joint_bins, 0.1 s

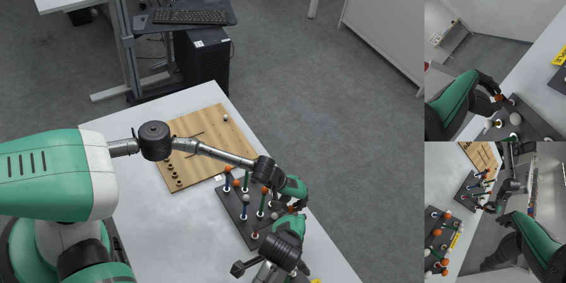R joints -1 114 39 103 121 -64 -57, 540 -309 329, 46 -27 -84, 31 94 -13, 96, tips 15 -12 123, 21 106 124, 4 106 125, -13 107 122, -28 104 102. L joints 103 -4 -83 49 63 -63 37, 684 -124 116, 0 0 -100, -94 35 0, 14, tips 15 -32 124, 24 -61 125, 6 -62 125, -10 -42 56, -22 -42 51. Torso joints 150. Base. Camera 180 -571 1211, 29 56 -78, 89 -45 1

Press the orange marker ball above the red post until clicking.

128 128 128 129 128 128 128 255 128 128 128 128 128 128 128 128 128 128 128 128 128 128 128 132 128 129 128 132 125 127 80 128 132 128 128 124 128 128 124 128 128 128 130 128 129 129 128 128 128 128
